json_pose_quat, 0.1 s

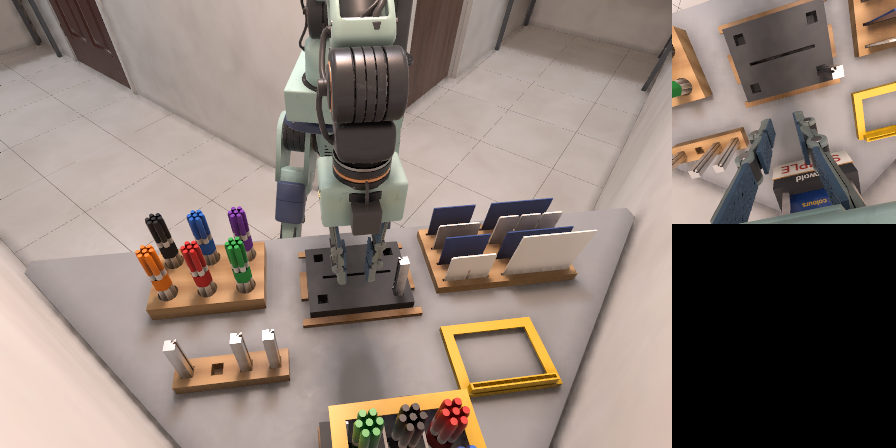R 545 102 168, 0 0 -100, -25 97 0, 28. Base. Camera 887 119 625, -68 -9 -73, -13 99 0
{"arm": {"position": [0.545, 0.102, 0.168], "rotation": [0.002, 0.124, -0.992, -0.002], "gripper": 0.028}, "base": [0.000, 0.000, 0.000]}

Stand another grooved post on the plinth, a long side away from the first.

{"arm": {"position": [0.578, 0.063, 0.167], "rotation": [0.000, 0.124, -0.992, 0.000]}}
